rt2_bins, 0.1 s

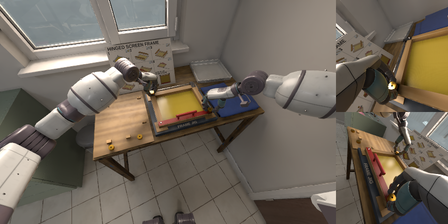R 584 -309 80, -2 0 -100, 63 78 -1, 19, tips 21 39 153, 34 79 154, 9 78 154. L 769 17 79, 2 0 -100, -76 65 -1, 18, tips 21 -38 153, 33 -79 155, 8 -75 154. Base. Head -8 54. Camera 185 -10 641, 59 -8 -80, -13 -99 0

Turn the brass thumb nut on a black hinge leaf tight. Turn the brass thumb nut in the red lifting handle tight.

0 128 128 128 128 128 106 246 128 128 128 128 127 128 128 128 128 128 128 128 128 128 106 248 128 129 128 129 127 128 128 128 128 128 128 128 128 128
